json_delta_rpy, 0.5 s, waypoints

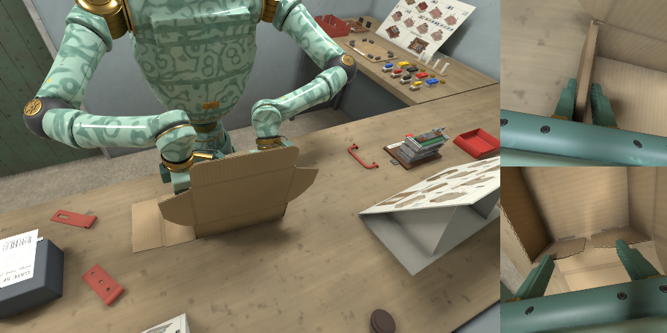R 477 -172 84, -1 0 -100, 99 -11 -1, 88. L 518 61 38, 59 -10 -80, -11 -99 3, 21. Base. Camera 880 -206 624, -59 31 -74, 40 91 6

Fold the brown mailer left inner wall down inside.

{"right": {"position": {"x": 1.1, "y": -1.3, "z": -8.5}, "rotation": {"roll": -0.2, "pitch": 0.6, "yaw": -0.2}}, "left": {"position": {"x": 2.2, "y": 8.5, "z": -3.2}, "rotation": {"roll": 1.0, "pitch": 0.4, "yaw": 0.5}, "grip": 0.08}}
